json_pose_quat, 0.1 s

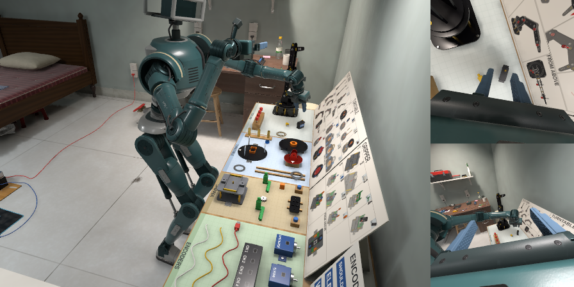R 381 -108 1293, 29 95 -7, 95 -29 9, 110. L 602 308 895, 23 37 -90, 86 -50 1, 36. Base. Camera 602 -1325 1547, -24 84 -49, 96 29 2
{"right": {"position": [0.381, -0.108, 1.293], "rotation": [0.379, -0.567, -0.462, -0.567], "gripper": 0.110}, "left": {"position": [0.602, 0.308, 0.895], "rotation": [0.108, -0.845, -0.486, -0.195], "gripper": 0.036}, "base": [0.000, 0.000, 0.000]}

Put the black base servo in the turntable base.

{"left": {"position": [0.603, 0.308, 0.890], "rotation": [0.107, -0.847, -0.483, -0.196]}}
